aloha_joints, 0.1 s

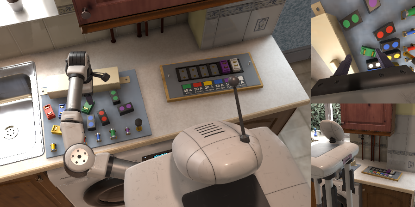R joints -73 104 85 89 76 94 83, 728 246 93, 1 -1 -100, -98 19 -1, 70. Torso joints 616. Base. Camera -58 200 1252, 49 -14 -86, -30 -95 -1
[-1.276, 1.812, 1.481, 1.561, 1.321, 1.648, 1.452, 0.64, 0.616, 0.000, 0.000, 0.000]

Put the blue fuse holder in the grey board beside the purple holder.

[-1.297, 1.802, 1.493, 1.448, 1.345, 1.663, 1.586, 0.64, 0.616, 0.000, 0.000, 0.000]
